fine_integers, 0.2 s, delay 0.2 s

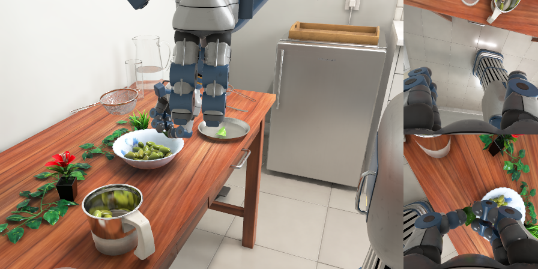R 616 67 152, 34 27 -90, 87 -44 20, 6, tips 0 -17 107, 16 11 110, -16 11 110. L 394 385 385, 0 0 -100, 26 -97 0, 115, tips 0 72 116, 15 -71 117, -15 -71 117. Camera 245 757 512, 35 -83 -43, -92 -39 0
61645,6707,15196,-25451,-16327,-6838,602,0,-1745,10743,1585,1093,10958,-1573,1140,10983,39441,38472,38456,-31111,-4074,-69,11460,0,7196,11558,1522,-7065,11729,-1519,-7065,11729

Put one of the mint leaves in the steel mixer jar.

62092,18659,14970,-25554,-14462,-8701,299,0,-1560,10632,1567,992,10877,-1474,929,10897,39437,38474,38450,-31115,-4074,-63,11460,0,7197,11557,1522,-7066,11728,-1519,-7066,11729
